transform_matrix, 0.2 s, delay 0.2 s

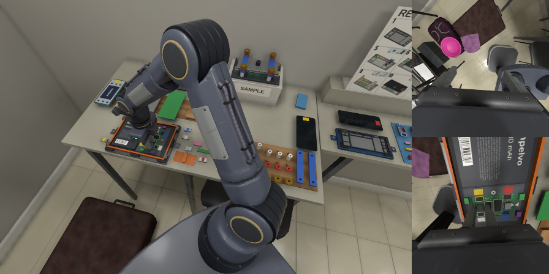R 486 -115 32, -3 2 -100, 64 -77 -3, 21. L 276 406 365, 0 0 -100, 0 -100 0, 110. Base. Head -36 56. Camera 30 -41 674, 46 -33 -83, -59 -81 0
right matrix: 0.771 0.636 -0.026 0.486 0.636 -0.771 0.017 -0.115 -0.009 -0.029 -1.000 0.032; gripper: 0.021
left matrix: 1.000 0.000 -0.002 0.276 0.000 -1.000 -0.002 0.406 -0.002 0.002 -1.000 0.365; gripper: 0.110
base: 0.000 0.000 0.000
head: -0.631 0.970

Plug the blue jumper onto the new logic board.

right matrix: 0.771 0.637 -0.016 0.484 0.637 -0.771 0.018 -0.149 -0.001 -0.024 -1.000 0.057
left matrix: 1.000 0.000 -0.001 0.276 0.000 -1.000 -0.001 0.406 -0.001 0.001 -1.000 0.365
